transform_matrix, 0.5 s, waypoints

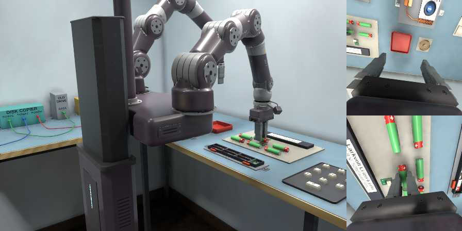R 495 -71 32, 1 0 -100, -100 -3 -1, 17. L 503 235 236, 0 0 -100, 0 100 0, 94. Base. Camera -461 -868 431, 54 81 -24, 83 -56 -3
right matrix: 0.026 -1.000 0.011 0.495 -1.000 -0.026 0.001 -0.071 -0.001 -0.011 -1.000 0.032; gripper: 0.017
left matrix: -1.000 0.000 -0.003 0.503 0.000 1.000 -0.001 0.235 0.003 -0.001 -1.000 0.236; gripper: 0.094
base: 0.000 0.000 0.000

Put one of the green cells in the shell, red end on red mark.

right matrix: 0.026 -1.000 0.008 0.353 -1.000 -0.026 0.000 -0.023 0.000 -0.008 -1.000 0.050; gripper: 0.012
left matrix: -1.000 0.000 -0.001 0.502 0.000 1.000 0.000 0.235 0.001 0.000 -1.000 0.236
